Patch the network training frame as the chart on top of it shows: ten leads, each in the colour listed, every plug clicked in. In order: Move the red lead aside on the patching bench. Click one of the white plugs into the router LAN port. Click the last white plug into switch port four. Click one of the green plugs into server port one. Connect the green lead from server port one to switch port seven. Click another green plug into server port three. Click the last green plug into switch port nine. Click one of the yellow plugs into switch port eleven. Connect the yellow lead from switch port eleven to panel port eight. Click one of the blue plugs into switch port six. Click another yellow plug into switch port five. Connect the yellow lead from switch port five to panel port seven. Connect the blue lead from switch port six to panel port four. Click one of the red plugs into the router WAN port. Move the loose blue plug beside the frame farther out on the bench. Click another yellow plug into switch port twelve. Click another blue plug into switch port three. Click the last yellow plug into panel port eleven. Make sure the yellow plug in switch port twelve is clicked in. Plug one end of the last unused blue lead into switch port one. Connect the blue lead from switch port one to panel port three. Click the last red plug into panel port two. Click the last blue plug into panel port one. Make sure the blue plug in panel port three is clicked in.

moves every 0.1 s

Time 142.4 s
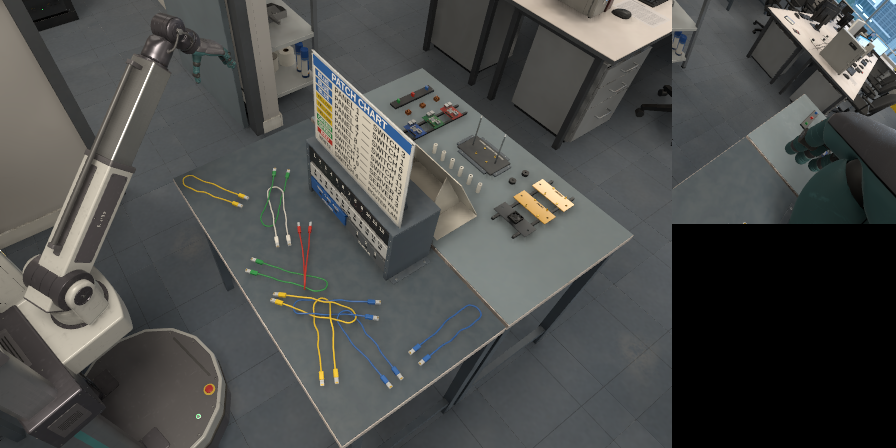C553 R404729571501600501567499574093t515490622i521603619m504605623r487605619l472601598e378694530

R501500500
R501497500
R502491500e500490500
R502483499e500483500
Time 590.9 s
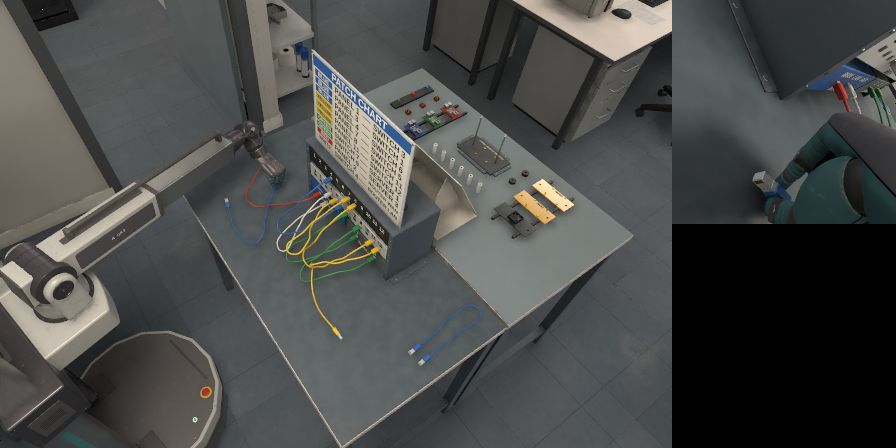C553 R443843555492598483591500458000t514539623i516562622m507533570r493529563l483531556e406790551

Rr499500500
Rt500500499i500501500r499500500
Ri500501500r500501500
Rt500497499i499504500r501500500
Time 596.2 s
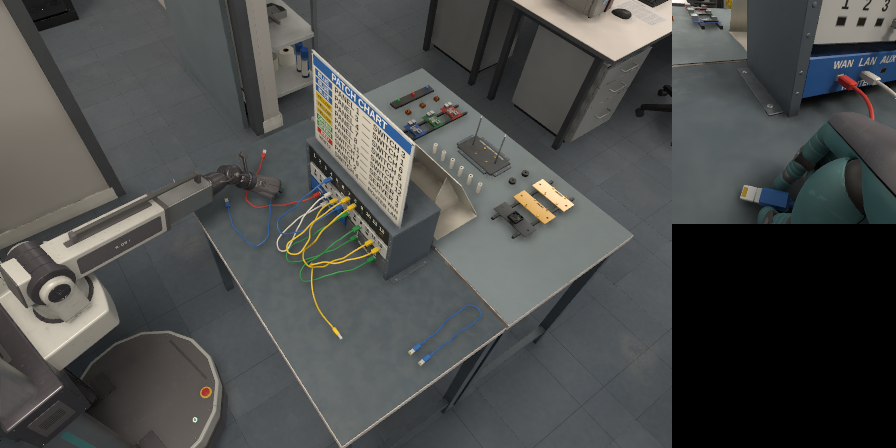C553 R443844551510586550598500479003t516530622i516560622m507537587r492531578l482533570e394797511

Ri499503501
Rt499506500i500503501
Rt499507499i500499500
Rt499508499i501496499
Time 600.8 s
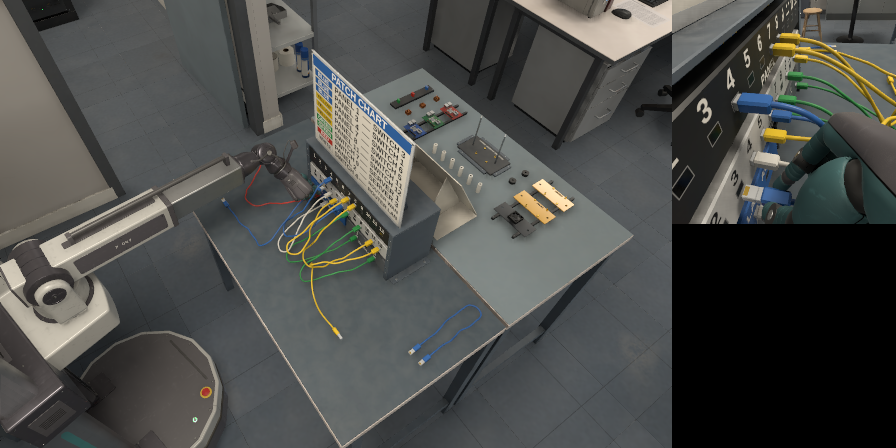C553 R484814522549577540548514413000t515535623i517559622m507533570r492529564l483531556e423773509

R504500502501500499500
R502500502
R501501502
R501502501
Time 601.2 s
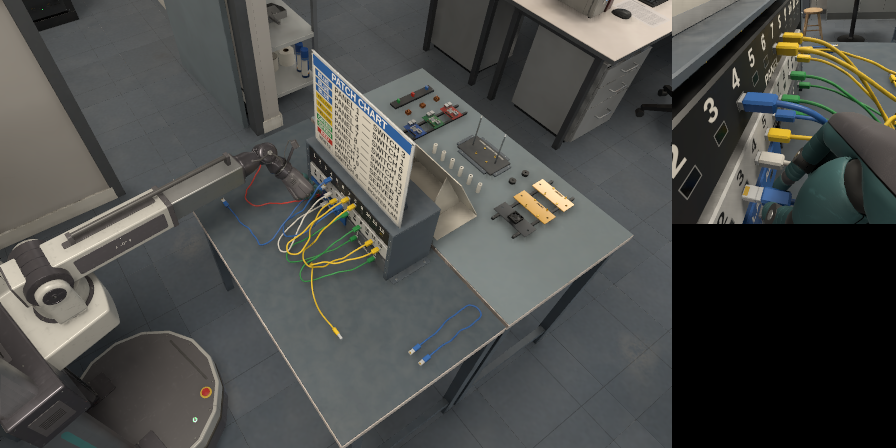C553 R484814522550577540548514413000t515535623i517559622m507533570r492529564l483531556e424773509

R502502499
R503501498
R503498499
R502496501
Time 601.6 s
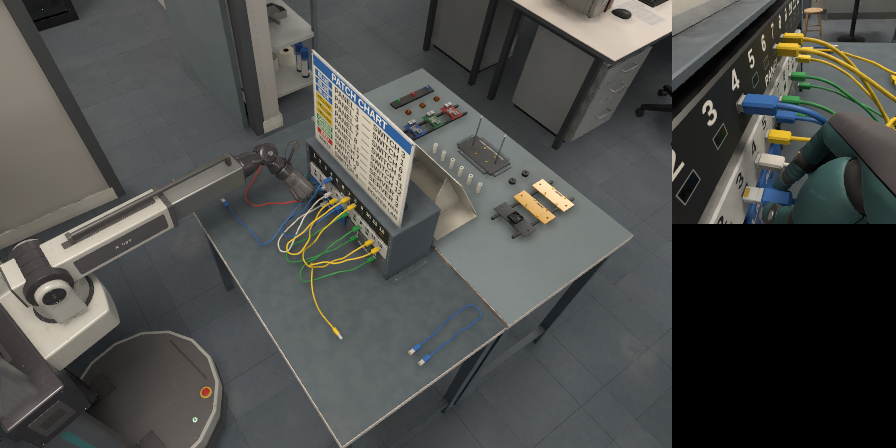C553 R485814522550577540548514413000t515535623i516559622m507533570r492529564l483531556e424774509

R500497502t503521491i503482494
R500499503t503524489i503479492
R501502503t503522490i503481493
R502504502t502519493i499483494
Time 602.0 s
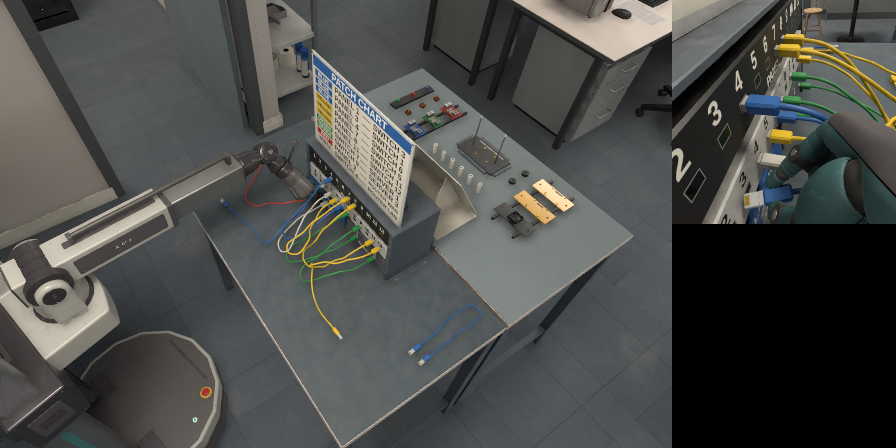C553 R485813522550577540548514413000t511538621i524558622m507533570r492529564l483531556e424773510

R503503500t506520492i495482493
Rt506515495i499485495
R502500500t507519492i502482493
R501499500t506517494i502484495
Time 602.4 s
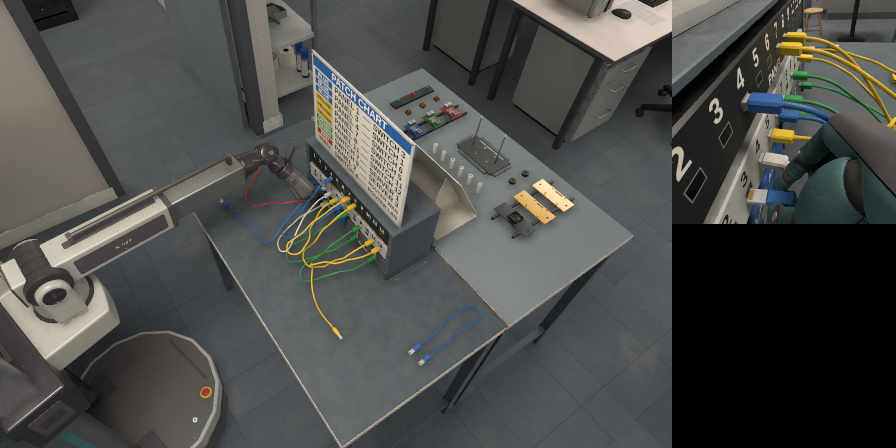C553 R485814523550577540548514413000t511537622i517559622m507533570r492529564l483531556e425774510

Ri502485495
hold
hold
hold
R499500499
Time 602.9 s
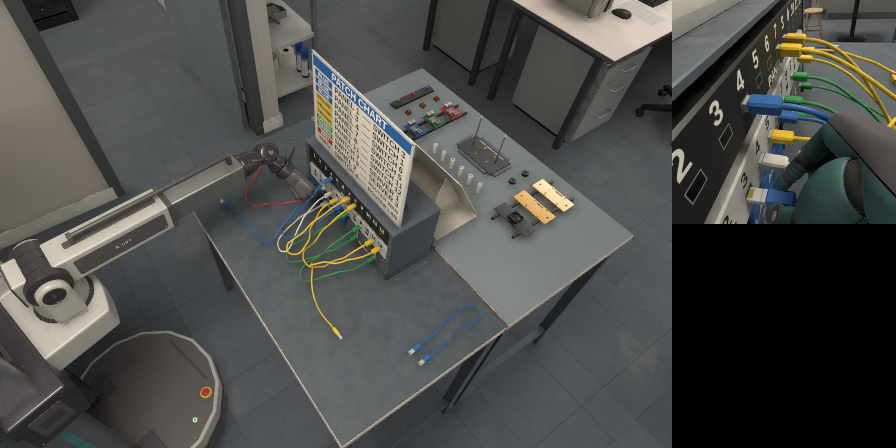C553 R485814523550577540548514413000t511537622i516560622m507533570r492529564l483531556e425773510

R496500497
R495500496
R496500497
R498500498
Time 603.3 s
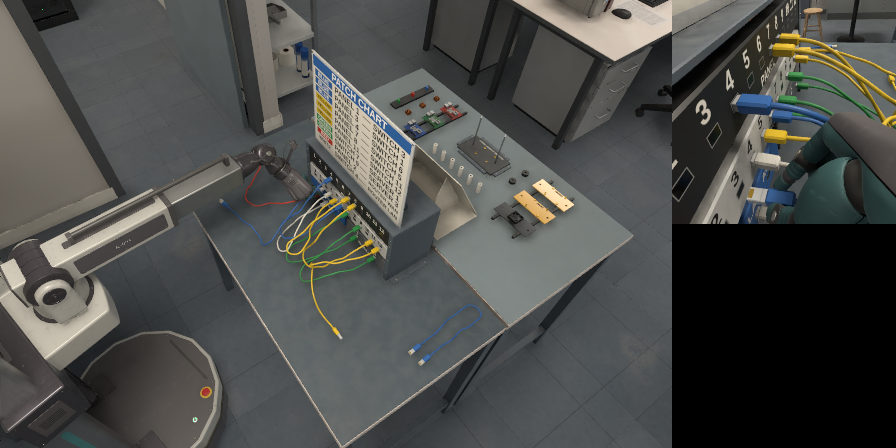C553 R483814521550577540548514413000t511537622i516560622m507533570r492529564l483531556e423773508

hold
R500500500
hold
hold
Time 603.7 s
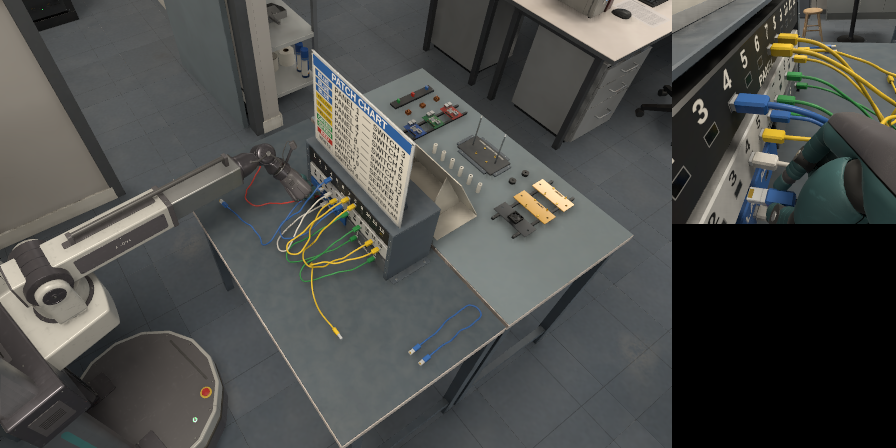C553 R483814521550577540548514413000t511536622i516560622m507533570r492529564l483531556e423773508

hold
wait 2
R502500500503498496500t505515494i502486496
R502499500505497493500t505514495i502487497
R501499499503498495500t505515495i502486496
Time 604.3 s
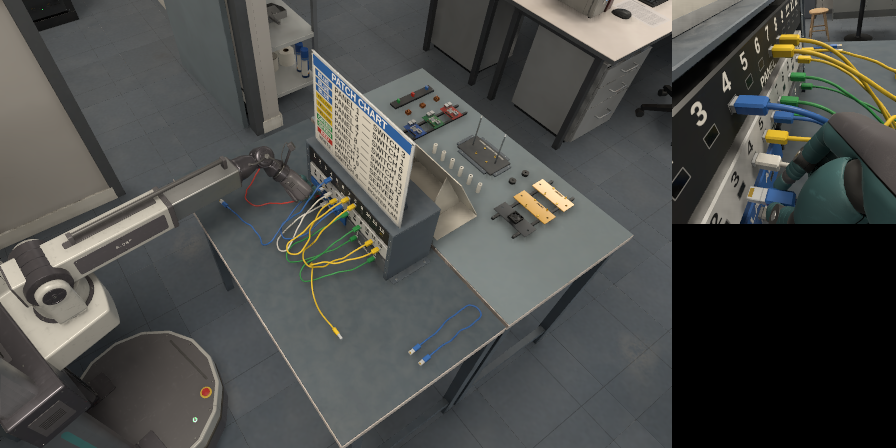C553 R483814521552574543550514415000t512537622i516560622m507533570r492529564l483531556e421775506

R501499499501499498500t504513496i502488497
hold
Rt504513495i502489497
hold
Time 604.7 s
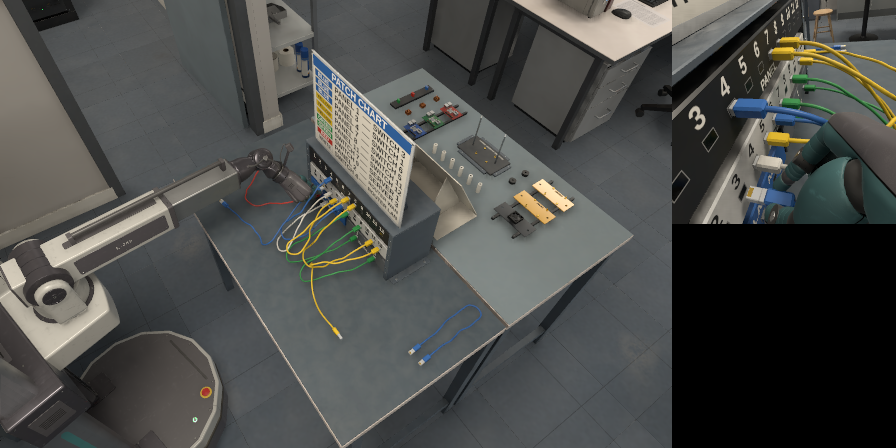C553 R484813521554571545552514416000t512536623i517559622m507533570r492529564l483531556e420775505

Ri501490497
hold
R502501499t503513496
R503501499
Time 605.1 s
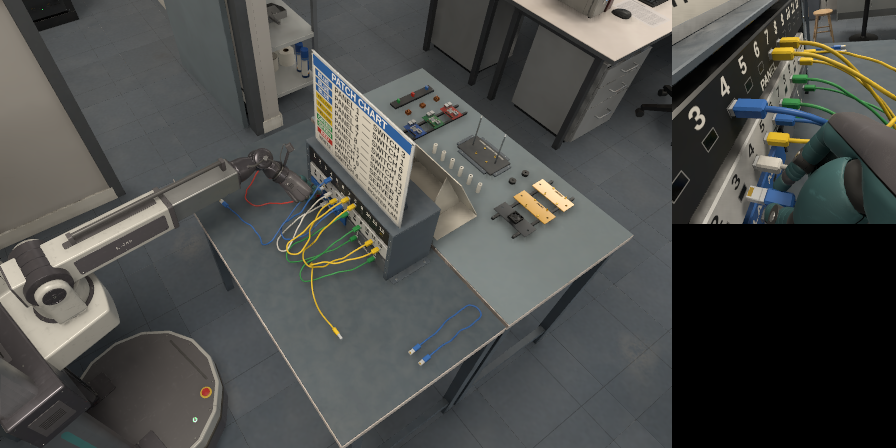C553 R484813521554571545552514416000t513535623i516559622m507533570r492529564l483531556e421775505

hold
hold
hold
R501500500
R502500501
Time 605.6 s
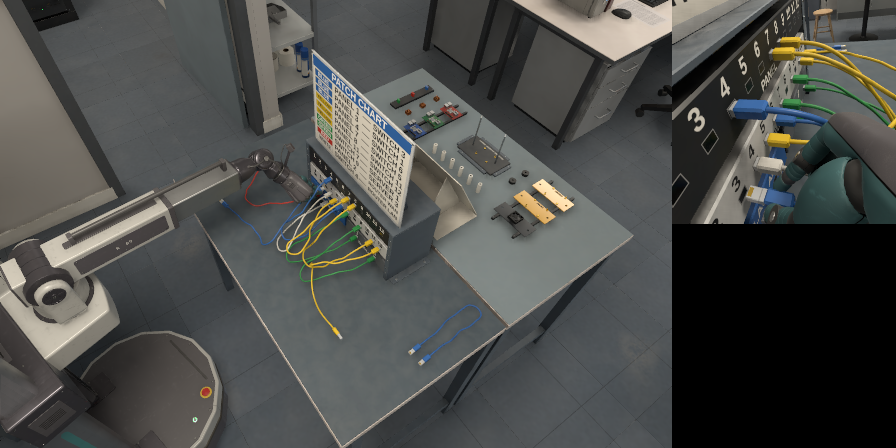C553 R484813521554571545552514416000t512535623i516559622m507533570r492529564l483531556e421775505

R503500502
R503499502
R502499502
hold
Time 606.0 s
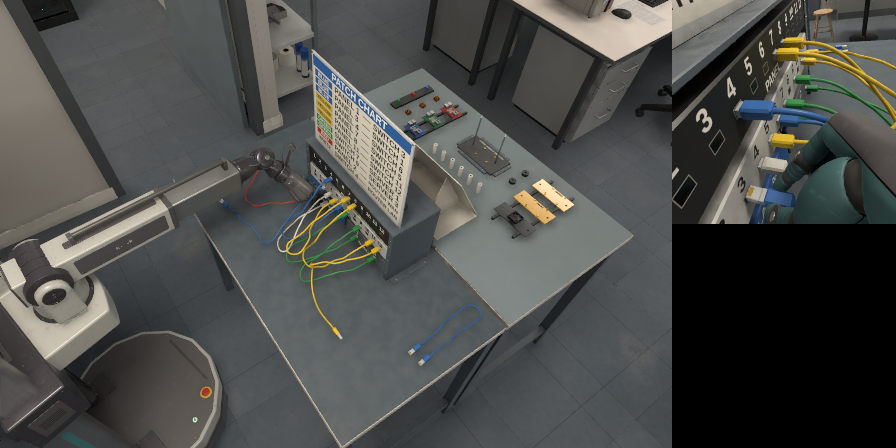C553 R485813522554571545552514416000t512535623i516559622m507533570r492529564l483531556e422775506

R501501501
R502503500
R503503499
R503500499
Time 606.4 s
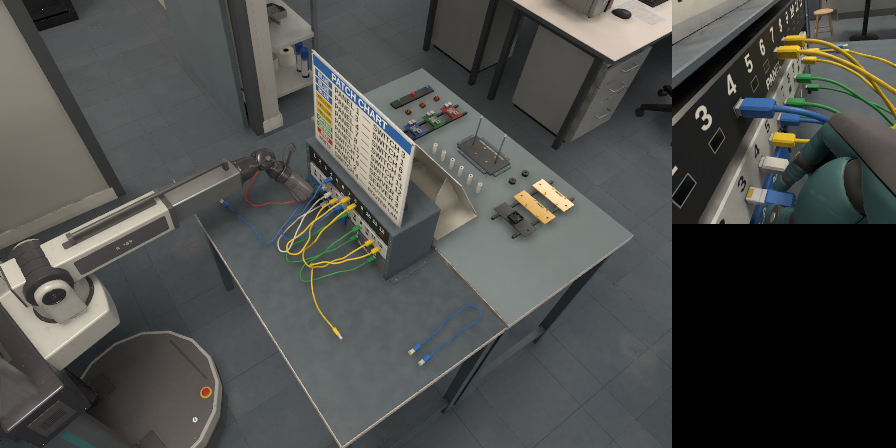C553 R486814522554571545552514416000t512535623i516559622m507533570r492529564l483531556e422776506

R502497499t504514495l500500501
R501497501t505516494i502488496
R501497503t505518493i502486495
R501500503t505519493i503483495
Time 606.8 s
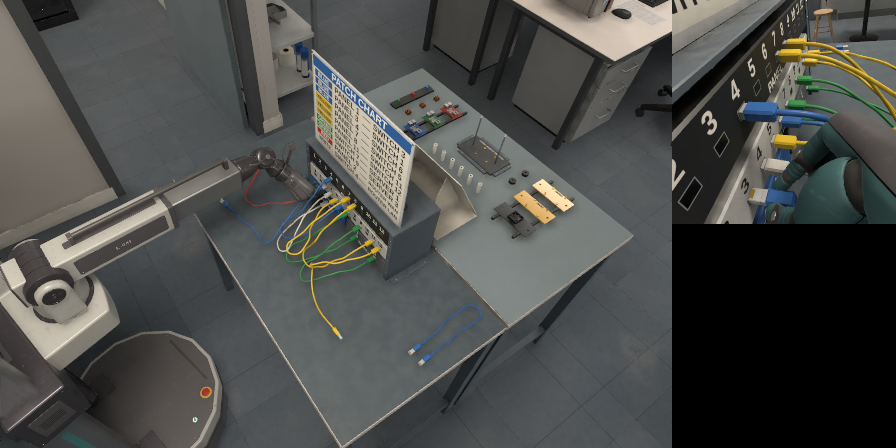C553 R486812522554571545552514416000t512536622i516560622m507533570r492529564l483531556e422775506

R501503502t505521492i503481494
R502503501t506522491i504479493
R503502500t505520492i503482494
Rt505521491i501480493
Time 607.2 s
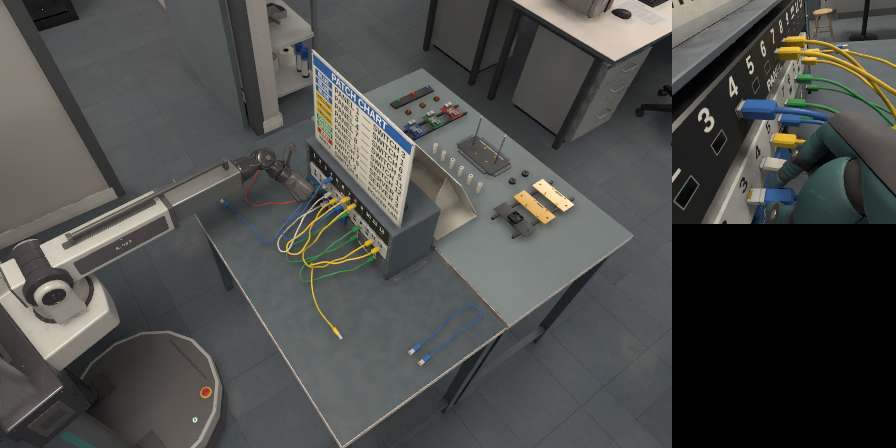C553 R486813522554571545552514416000t512537622i519559622m507533570r492529564l483531556e423776506

R503500503t505521490i498479492
Rt506519492i503482494
Rt507521491i502480493
R502500502
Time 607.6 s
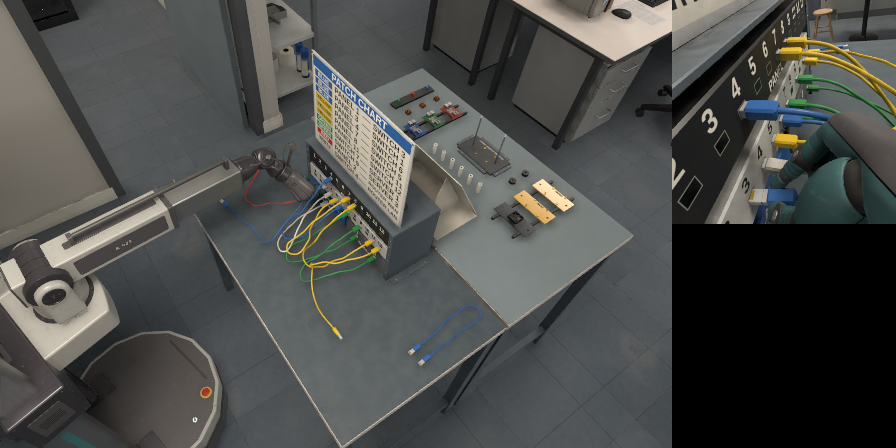C553 R486813522554571545551514415000t511538622i519559622m507533570r492529564l483531556e423775507

Ri500479492
hold
hold
hold
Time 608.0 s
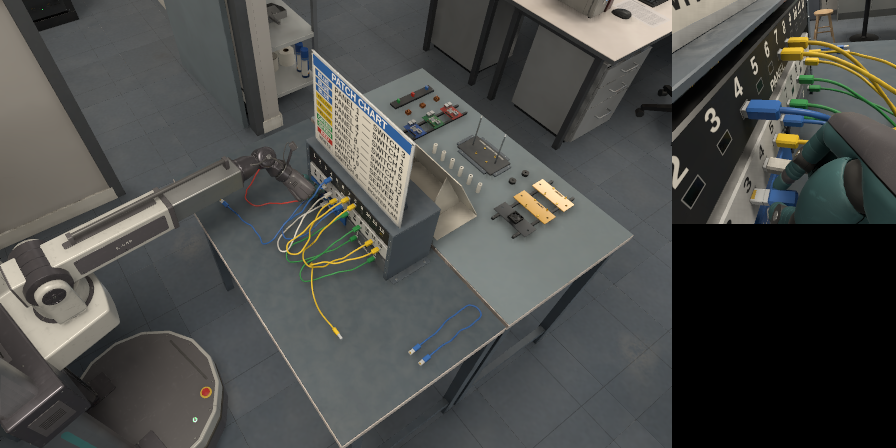C553 R486813523554571545552514416000t510538622i517560622m507533570r492529564l483531556e423775507

R500501503t507520492i503479493
R498501504t507514495i502485495
R499501505t507516494i502483494
R501501505t506518493i501481494
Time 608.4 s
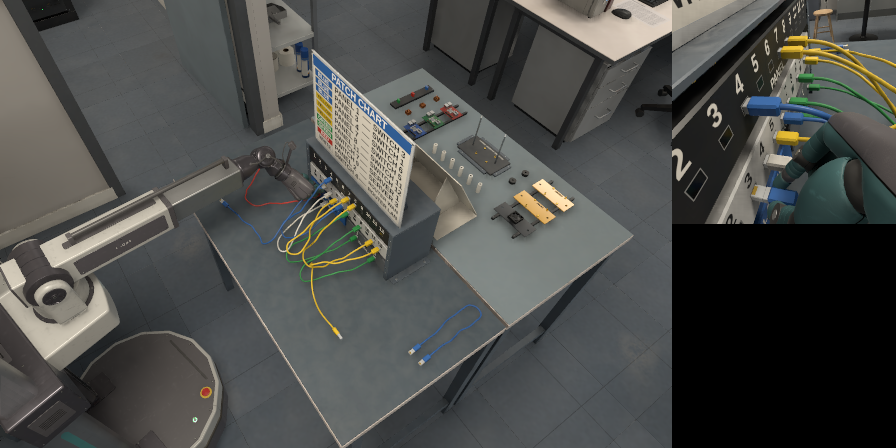C553 R485813523554571545551514415000t511538622i517561622m507533570r492529564l483531556e422775508

R503500503t506520492i503478493
Rt506520491i503477492
R503501503i502477492
hold
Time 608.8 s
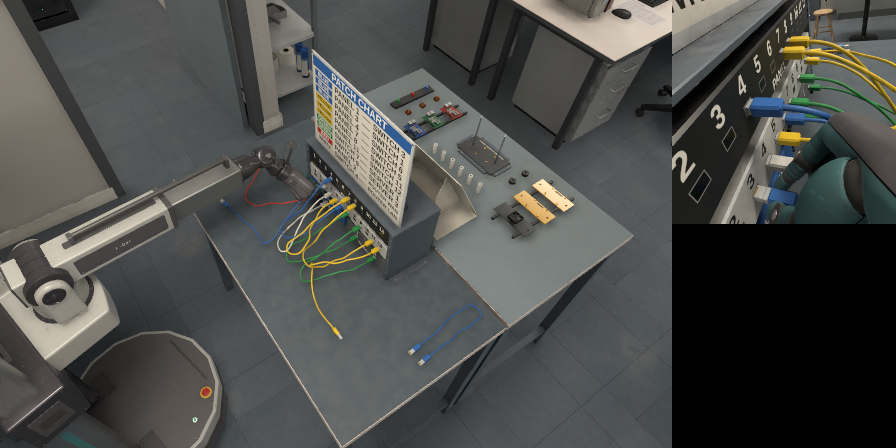C553 R486813524554571545551514415000t511538622i516560622m507533570r492529564l483531556e423775508

hold
hold
R501501502495498494500t508531484i506467486m500500501r500501499l501500502
R500501502492496488500t510541473i509457475
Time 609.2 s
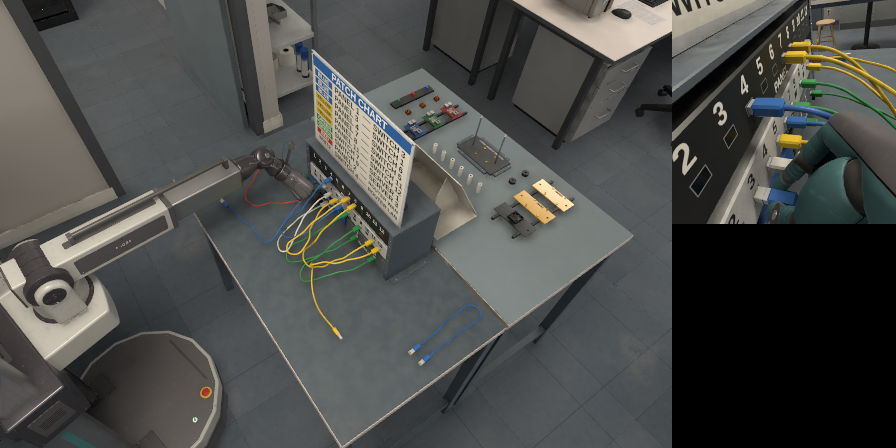C553 R486813523558570542554507416000t511538622i516560622m507533570r492529564l483531557e422776508

R499502502499497484500t510542472i509456474l501500501
R499503501507499482500t510542472
R500503501511500482500m500500499
R501503501512501484500
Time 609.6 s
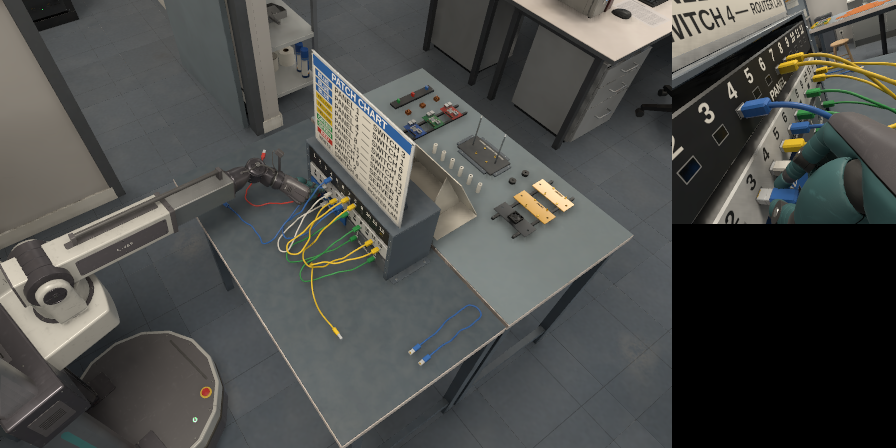C553 R486813524572549549555502417000t511540621i516562622m507533570r492529564l483531557e415787506

R502502502509501490500
R504500503505501497500
R505499504503501501500
R505498506503501501500
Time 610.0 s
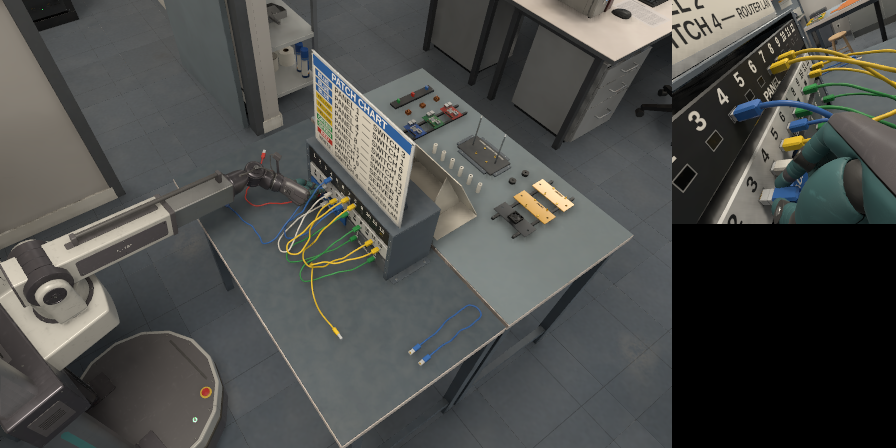C553 R486813524575543551553507416000t509542620i516563622m507533570r492529564l483531557e413790505

R505499508503502501500
R505501509503502502500
R505502507503501502500
R506502505503500501500t512535476i510450472r499500498
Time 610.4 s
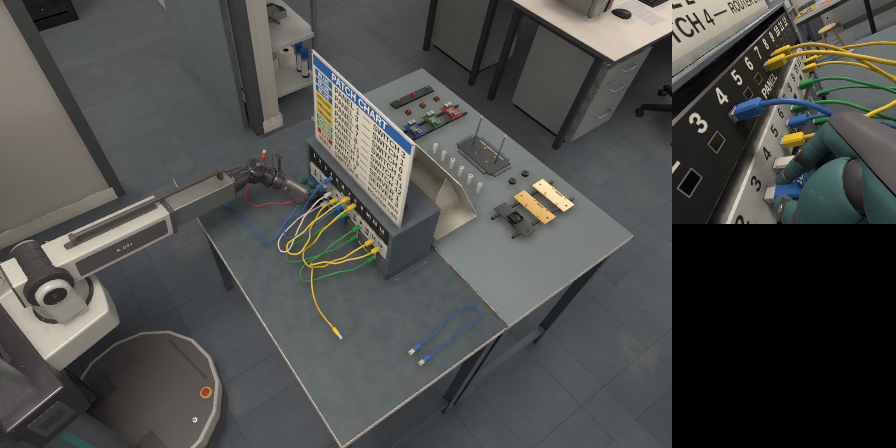C553 R487813525575542550550512414000t509545619i516565623m507533570r492529564l483531557e415789507

R508501504
R509500503501500501500
R508499505
R507499508
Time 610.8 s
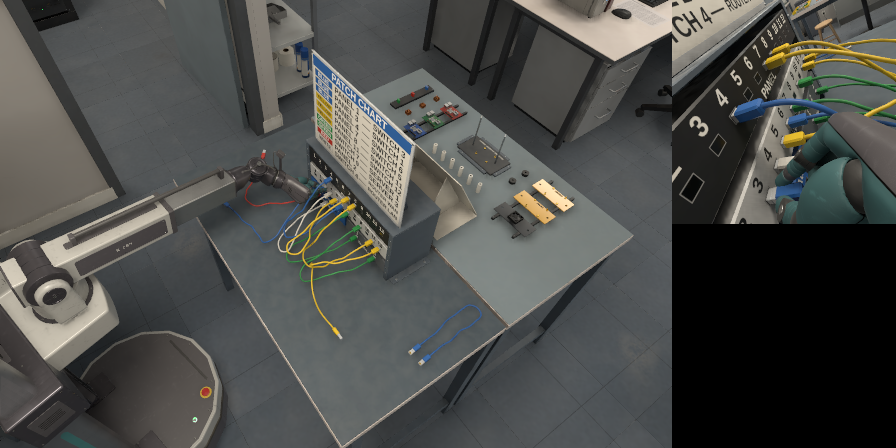C553 R487813525575543550549514414000t508545619i516565623m507533570r492529564l483531557e416788508

R506500510
R506502510
R506502507
R505501504
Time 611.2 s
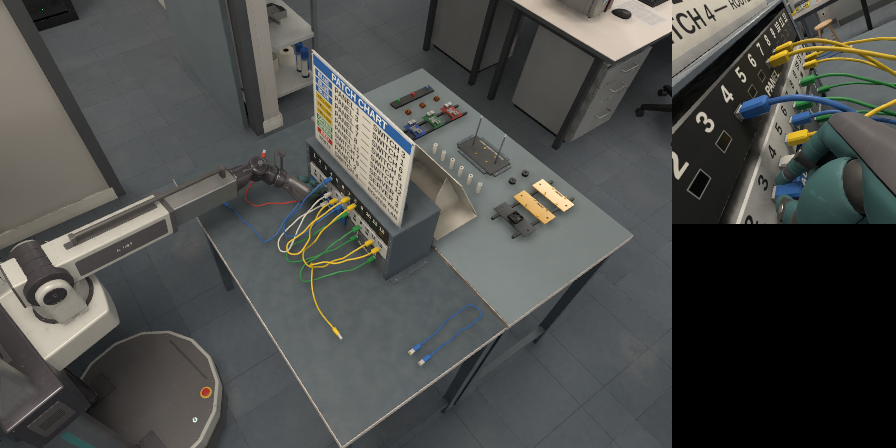C553 R488813526575543550549514414000t508545619i516566623m507533570r492529564l483531557e416788509

R505501503
R505501504
hold
hold
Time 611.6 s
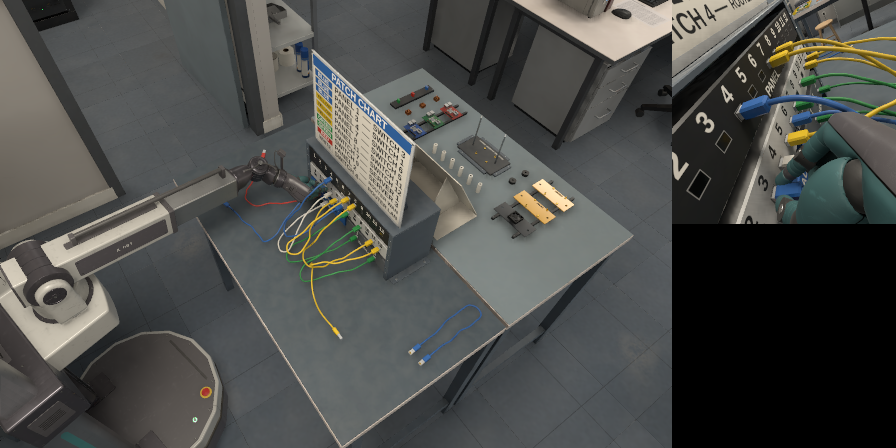C553 R488813526575543550549514414000t508545619i516566623m507533570r492529564l483531557e417788509

R503501501495496496500
R502502498491493493500
R501501497494495495500
R499500496
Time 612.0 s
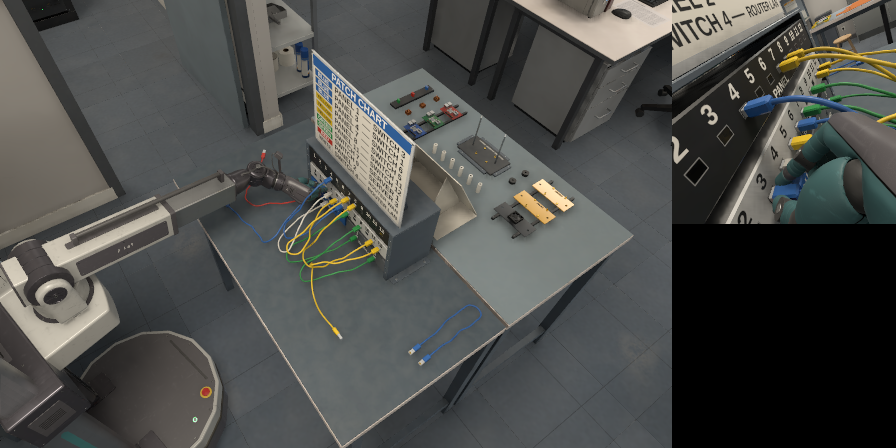C553 R488813526575542551555504417000t510544620i516565623m507533570r492529564l483531557e415791506

R499500497499500499500
hold
hold
R499499497t510532479i508454477m500500501r500499500l500500502
Rt507515492i504471490m500501507r500500503
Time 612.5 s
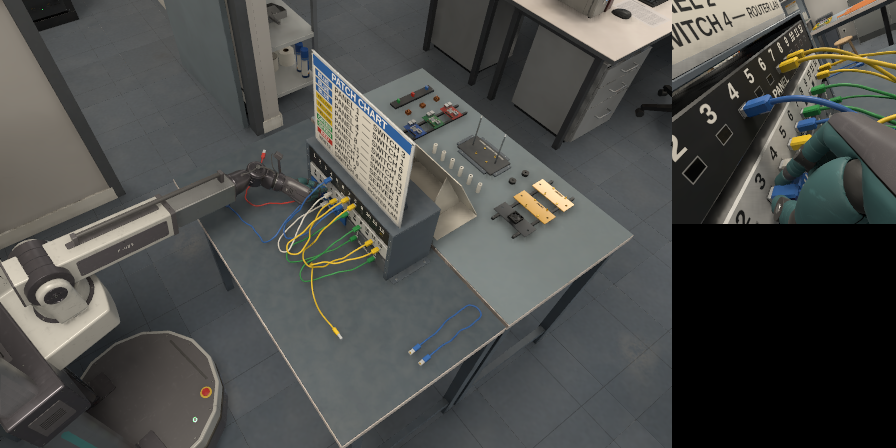C553 R488813525575542551555503417000t511543620i516565623m507533570r492529564l483531557e414791506

R499498497t505493500i500494499m500502512r500501506l500499509
R498497497t503486502i498504500m499503513r499503512l500501512
R496496497t504486501r499502510l500502511
R494495497t502489501i499506500m500502506l500502508
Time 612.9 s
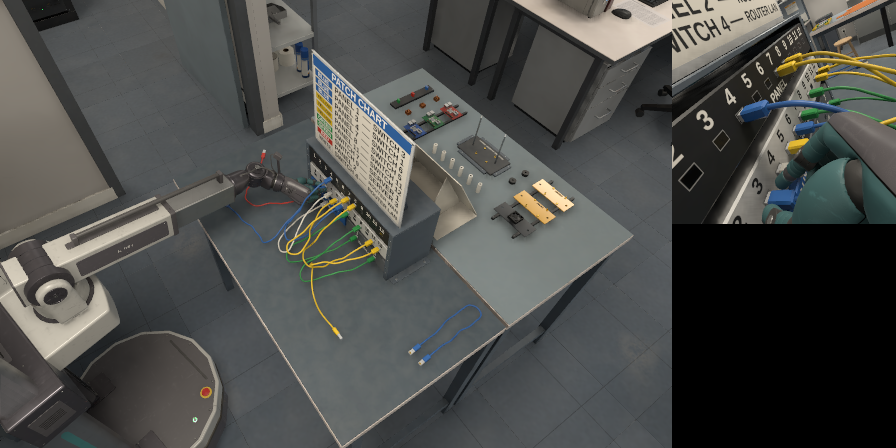C553 R487812524575542551555503416005t515530622i515566623m506535583r491531576l482531568e414790505

R489489493500501500500t501496500i500502500r500500502l500502506
R480480487500503501500t499500500l500501503
R469472479500510503500t499502500l500501500
R464467472500518505500l500500499
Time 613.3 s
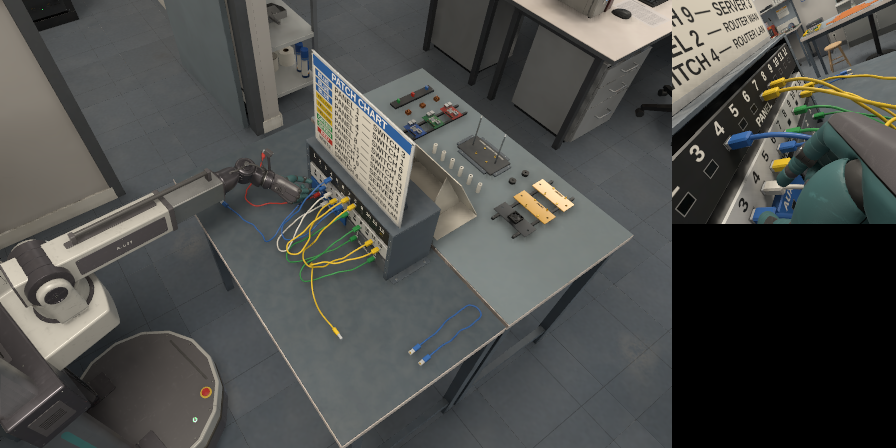C553 R480806520577543548552503414011t515526622i515568623m507536587r491531579l482533572e405782502

R472475460500522508500
R484488449501522511500
R498500443502521512500
R507508441502520511500
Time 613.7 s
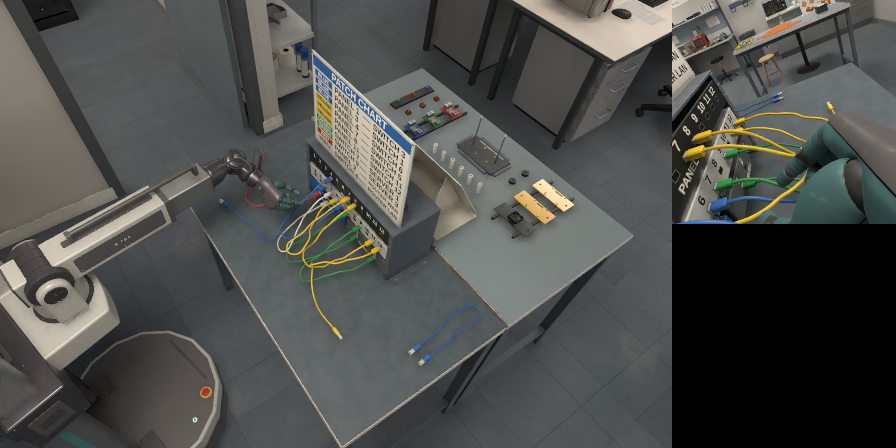C553 R470798496581555521519510402009t515528622i515568623m507536587r491531579l481532571e403771496

R512515441502519511500
R514518442502519510500
R515519443502519510500
R516520444503518510500
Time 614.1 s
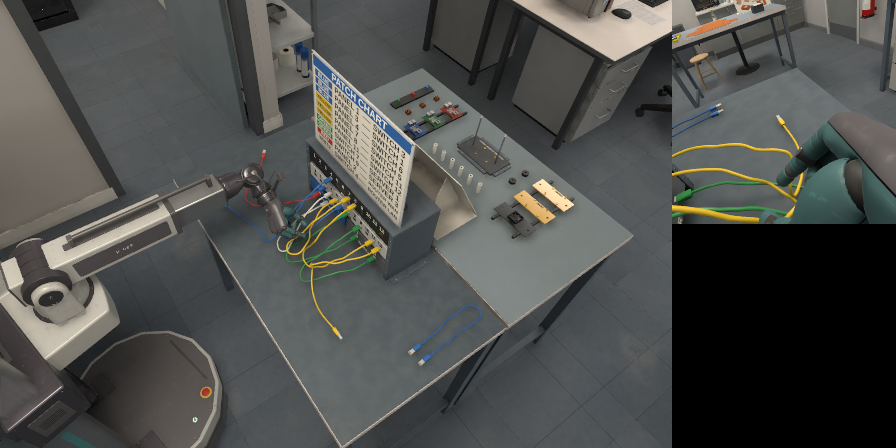C553 R475806470575566502490515402009t515528622i515568623m507536587r491531579l481532571e417771484

R517522444503518510500
R518523445502518510500
R520524447502518510500
R521525448501518510500
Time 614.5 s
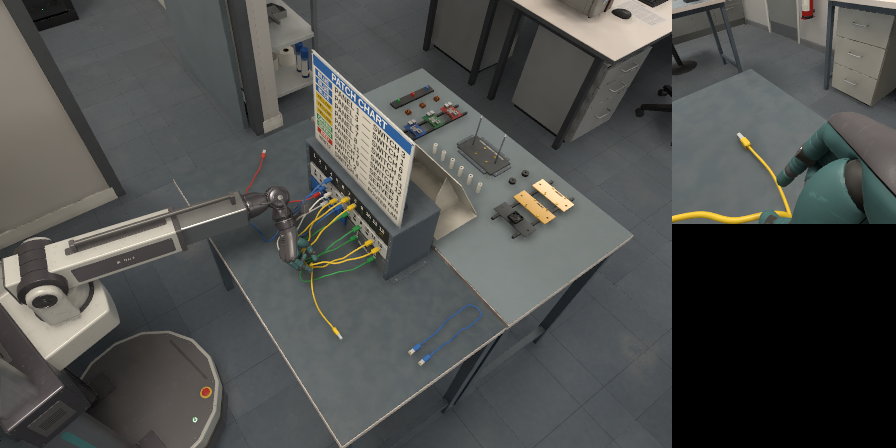C553 R482816445563576487462515409009t515528622i515568623m507536587r491531579l481532571e436775469

R522527449498518510500
R522529452496518509500
R520528459495517508500
R516524468494514506500
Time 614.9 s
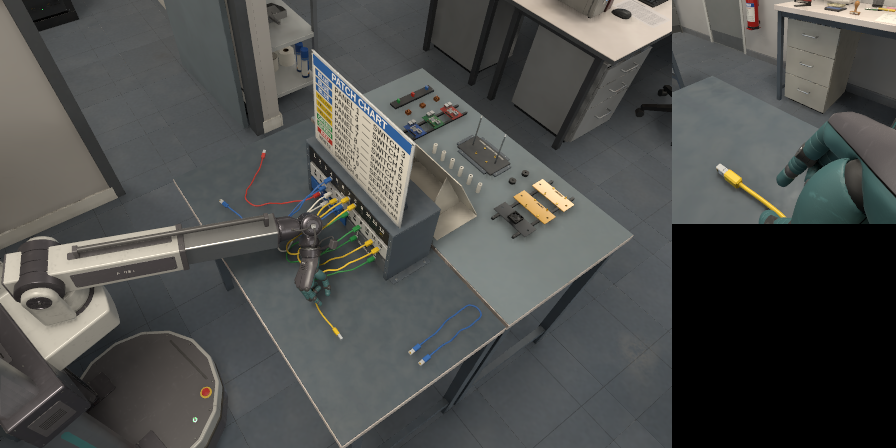C553 R491829424546583468438505422009t515528622i515568623m507536587r491531579l481532571e459786457

R509514483495508503500
R502505495498503501500
hold
R500499501
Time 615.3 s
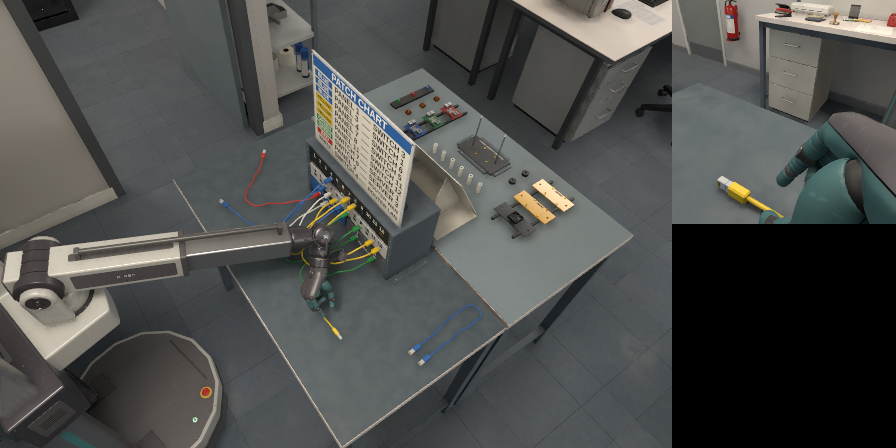C553 R493832419541583462432500427009t515528622i515568623m507536587r491531579l481532571e465790454

hold
hold
R500499502
hold
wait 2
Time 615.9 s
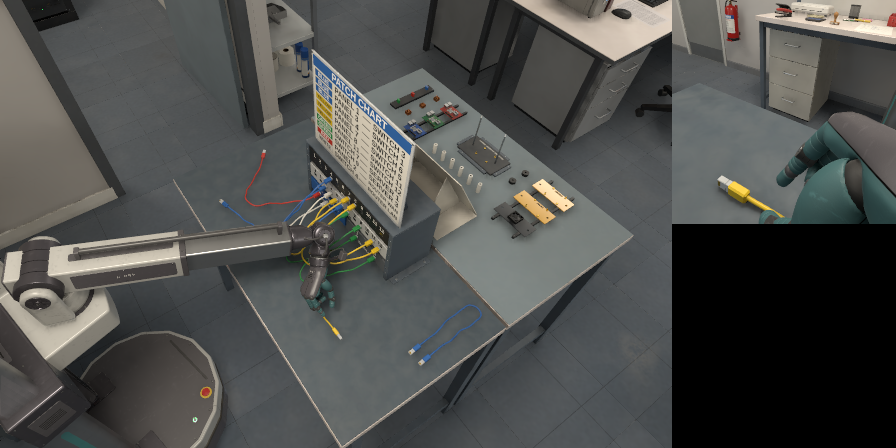C553 R493832419541583462432500427009t515528622i515568623m507536587r491531579l481532571e465790455

R506506493500505500500
R511512485500509500500
R513514481500511500500
R512514482500511500500
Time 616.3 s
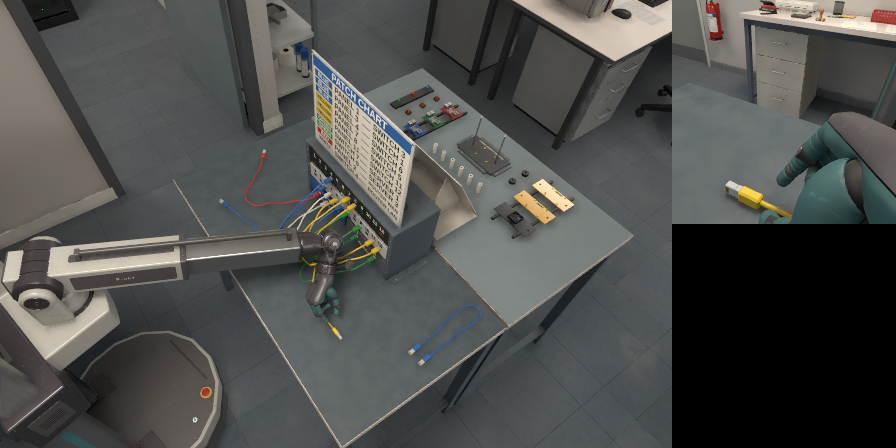C553 R496836413536583458424500435009t515528622i515568623m507536587r491531579l481532571e473794450

R510518486500508500500
R507520490500505500500
R504514495
R501507499500501500500
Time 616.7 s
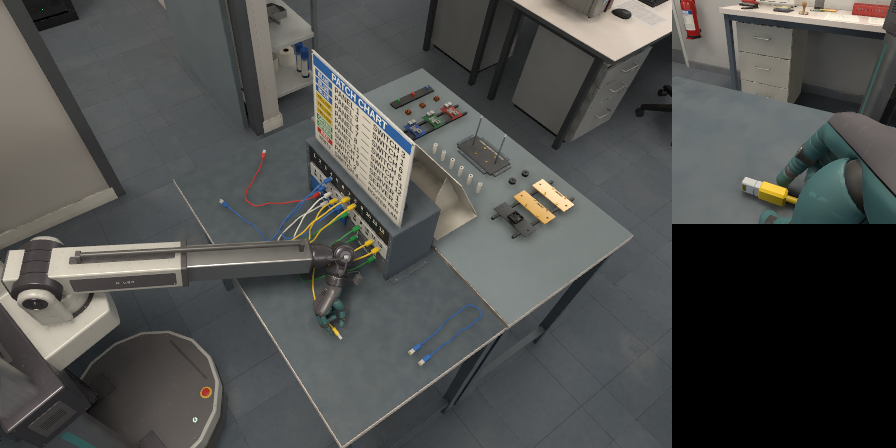C553 R500844408533583455419500442009t515528622i515568623m507536587r491531579l481532571e480800446

hold
hold
hold
Rt499502500i500499500
Rt499504500i500498500
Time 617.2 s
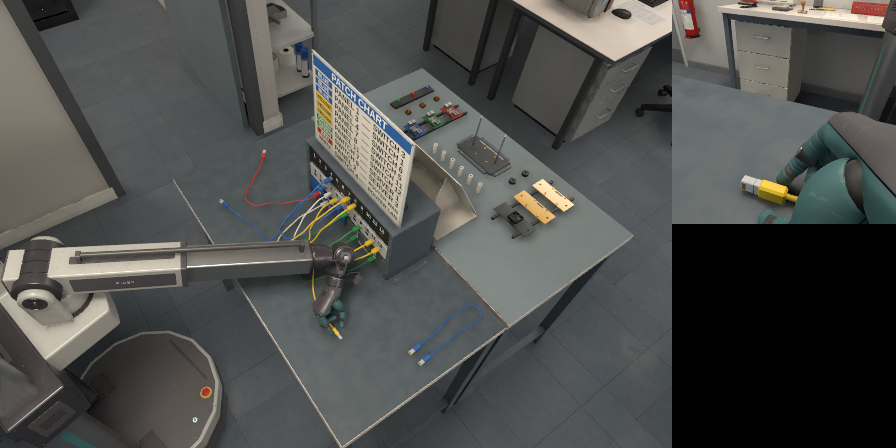C553 R500844409533583455418501442009t516528622i515567623m507536587r491531579l481532571e480800446

hold
Rt499504500i500497500
Rt499505500i500496500
Rt499505500i501496500
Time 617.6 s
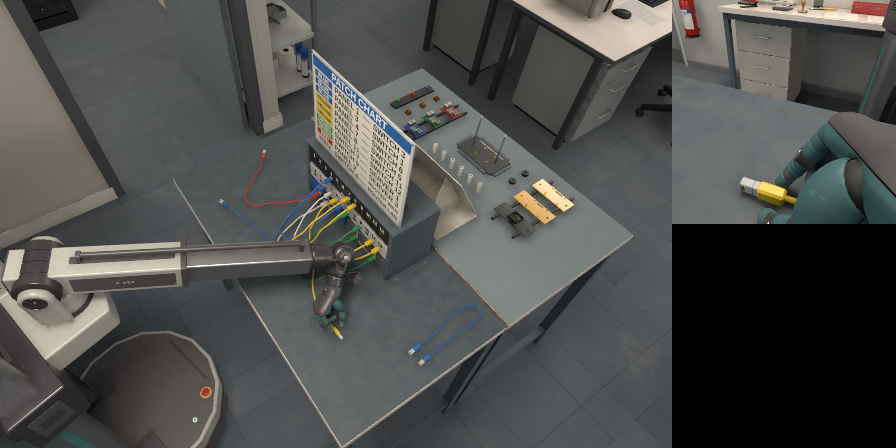C553 R500844409533583455418501442006t516529623i516564622m507536587r491531579l481532571e480800446

Rt499506499i501495499
Rt499507499i501495499
Rt499507499
Ri499503501
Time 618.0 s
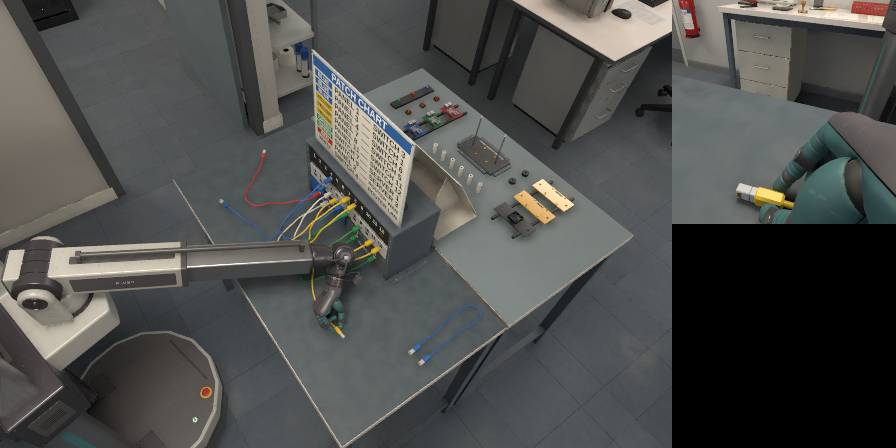C553 R500844409533583455418501442000t517533622i516559622m507536587r491531579l481532571e480800446

Rt498505500
Rt498506500
Rt498506499i500497499
Rt498508499i501496499
